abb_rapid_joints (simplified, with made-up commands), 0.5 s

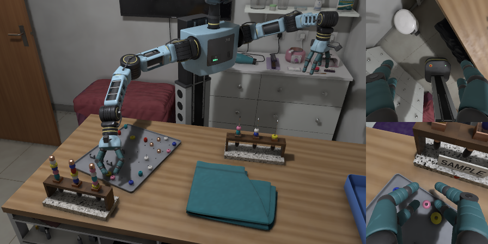R joints 108 102 -124 60 -76 33 -103, 363 -808 908, 54 -37 -76, -56 -83 0, 26, tips 19 -21 131, 19 21 131, -19 21 131, -19 -21 131. L joints 113 28 -95 63 -74 104 -54, 562 184 1139, 0 0 -100, 0 -100 0, 112, tips 19 66 131, 19 -66 131, -19 -66 131, -19 66 131. Torso joints 695. Base. Camera 1226 -1138 1657, -67 53 -52, 62 78 0
T_ROB_R: MoveAbsJ [108.1,102.2,-124.0,59.9,-76.1,33.4,-103.1], v10, fine, tool0;
T_ROB_R: g_MoveTo 26.0;
T_ROB_R: Set_thumb [18.6,-21.1,131.4];
T_ROB_R: Set_index [18.6,21.1,131.1];
T_ROB_R: Set_middle [-18.6,21.2,131.4];
T_ROB_R: Set_ring [-18.6,-21.4,131.2];
T_ROB_L: MoveAbsJ [112.9,27.5,-95.4,62.9,-74.2,103.8,-53.6], v10, fine, tool0;
T_ROB_L: g_MoveTo 111.7;
T_ROB_L: Set_thumb [18.6,66.1,131.0];
T_ROB_L: Set_index [18.6,-66.1,131.0];
T_ROB_L: Set_middle [-18.6,-66.1,131.0];
T_ROB_L: Set_ring [-18.6,66.1,131.0];
Set_torso [695.2];
Set_base [0.0,0.0,0.0];

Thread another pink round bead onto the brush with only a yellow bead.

T_ROB_R: MoveAbsJ [107.8,102.0,-124.3,60.1,-76.1,33.1,-102.7], v10, fine, tool0;
T_ROB_R: g_MoveTo 26.4;
T_ROB_R: Set_index [18.6,21.0,131.2];
T_ROB_R: Set_ring [-18.6,-21.6,131.2];
T_ROB_L: MoveAbsJ [112.9,27.5,-95.4,62.8,-74.2,103.9,-53.7], v10, fine, tool0;
Set_base [0.1,0.0,0.0];
